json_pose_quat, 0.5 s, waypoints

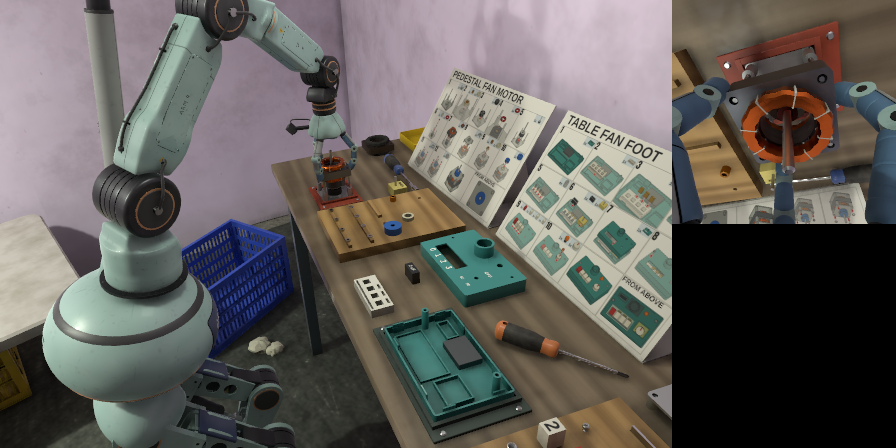R 408 284 91, 1 0 -100, 71 70 1, 90, tips 0 -58 147, 44 26 147, -44 25 146. Base. Camera 110 -925 633, 20 84 -50, 95 -29 -9
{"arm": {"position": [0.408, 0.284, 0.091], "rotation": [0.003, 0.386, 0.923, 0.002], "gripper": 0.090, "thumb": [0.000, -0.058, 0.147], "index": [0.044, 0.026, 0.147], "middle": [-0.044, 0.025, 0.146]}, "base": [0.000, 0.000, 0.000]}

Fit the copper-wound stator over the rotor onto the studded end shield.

{"arm": {"position": [0.408, 0.285, 0.082], "rotation": [0.003, 0.386, 0.923, 0.003], "gripper": 0.075, "thumb": [0.000, -0.033, 0.145], "index": [0.012, 0.007, 0.138], "middle": [-0.011, 0.007, 0.137]}}
